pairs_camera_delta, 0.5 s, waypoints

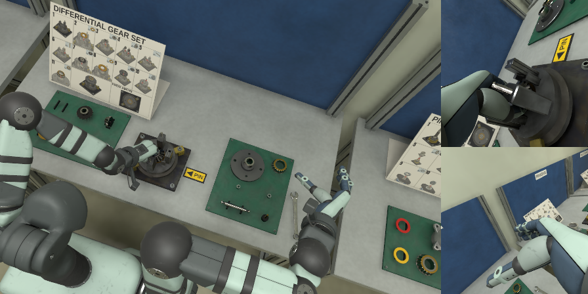R 214 57 742, -21 -69 70, 98 -10 20, 81, tips 13 -10 103, 18 89 104, 3 90 105, -11 90 102. L -233 32 1184, -3 22 98, -75 64 -17, 3, tips 12 -29 104, 13 -52 105, 5 -36 62, -8 -34 55. Base. Camera 2039, 13 -43 -89

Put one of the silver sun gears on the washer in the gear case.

R: position x=+0 y=+0 z=+0 | L: position x=-1 y=+3 z=+4 rotation rx=+0.7 ry=-2.4 rz=-4.7 grip=-3 thumb thumb_x=+2 thumb_y=-7 thumb_z=-2 index index_x=+1 index_y=+6 index_z=-2 middle middle_x=+0 middle_y=+0 middle_z=-5 ring ring_x=+0 ring_y=+0 ring_z=-3 | base forward=+0 left=+0 turn_left=+0.0
